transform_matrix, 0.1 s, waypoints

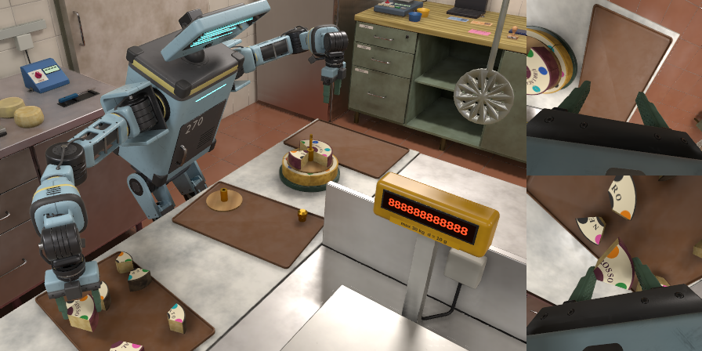R 344 -787 91, 0 0 -100, 65 76 0, 64. L 427 384 212, 0 0 -100, 1 100 0, 81. Base. Camera 1158 -1267 1003, -45 71 -54, 85 53 -1
right matrix: -0.759 0.651 0.001 0.344 0.651 0.759 0.002 -0.787 0.000 0.002 -1.000 0.091; gripper: 0.064
left matrix: -1.000 0.013 -0.001 0.427 0.013 1.000 -0.004 0.384 0.001 -0.004 -1.000 0.212; gripper: 0.081
base: 0.000 0.000 0.000

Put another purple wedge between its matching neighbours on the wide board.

right matrix: -0.815 0.579 0.002 0.364 0.579 0.815 0.002 -0.750 0.000 0.003 -1.000 0.136; gripper: 0.059
left matrix: -1.000 0.013 -0.001 0.427 0.013 1.000 -0.005 0.384 0.001 -0.005 -1.000 0.212
